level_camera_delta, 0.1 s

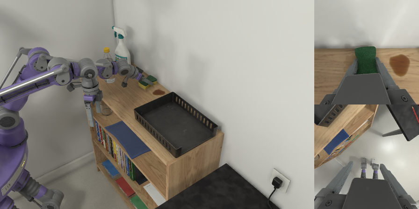R -268 892 1039, 0 100 0, -16 0 -99, 80. L -59 1057 1549, 53 71 47, 67 0 -74, 49. Camera 1351, 0 62 78, 100 1 0

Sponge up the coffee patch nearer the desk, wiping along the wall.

R500500500 L515501481499505500497
